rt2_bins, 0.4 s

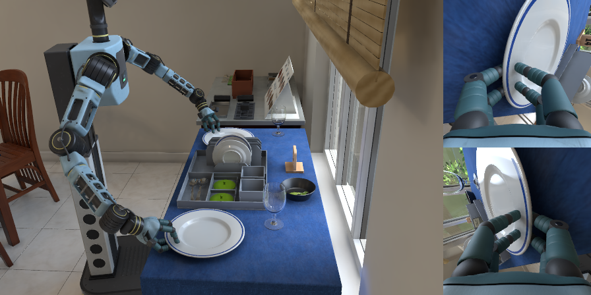R 289 -569 790, 75 25 -61, -58 -19 -79, 0, tips 18 -1 129, 19 15 130, -19 15 130, -19 -1 128. L 505 323 790, 38 -57 -73, 40 -61 68, 3, tips 18 3 129, 19 -16 129, -19 -16 129, -19 3 129. Base. Camera 370 -1619 1591, 8 90 -42, 99 -10 -4

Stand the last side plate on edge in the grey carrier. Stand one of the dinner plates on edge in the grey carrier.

0 137 130 162 128 128 128 255 128 128 128 128 128 128 128 128 128 128 128 128 133 121 161 128 128 128 255 128 129 129 128 128 128 128 128 128 128 128 128 128 128 128
